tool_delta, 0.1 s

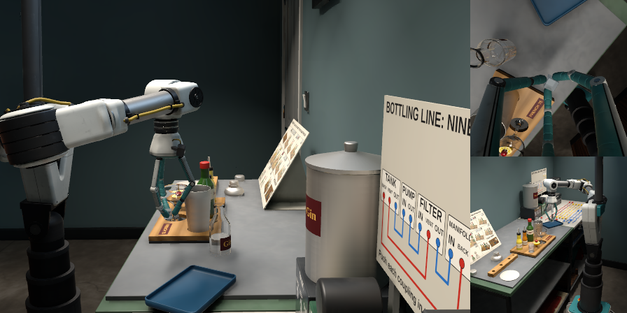R -170 348 1053, 0 100 0, -100 0 -3, 16, tips 0 -11 197, 15 6 199, -15 7 198. Base. Camera 481, 0 19 98, 100 2 0

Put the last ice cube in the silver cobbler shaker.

R446476467500500500485t500502500i488498496m512498497 B500500500
